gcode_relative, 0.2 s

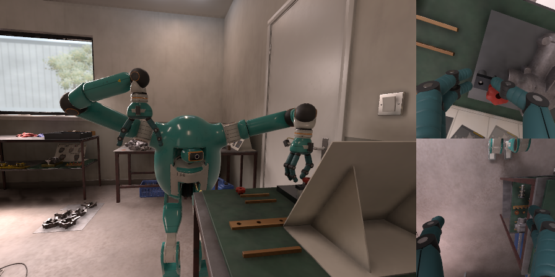R 367 -201 1084, 0 0 -100, 0 100 0, 126, tips 0 -75 146, 12 74 147, -12 74 147. L 478 383 967, -1 -3 -100, -24 97 -2, 28, tips 0 17 142, 12 -29 146, -12 -28 146. Base. Camera 1124 -63 1178, -98 15 -10, 15 99 2

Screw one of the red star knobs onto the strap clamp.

T2 G91 G1 X9.3 Y9.2 Z-0.4 A0.0 B0.3 C3.6 S46.1
T2 M100 (thumb) 0.0 5.8 0.6
M100 (base) -0.4 -0.1 0.0
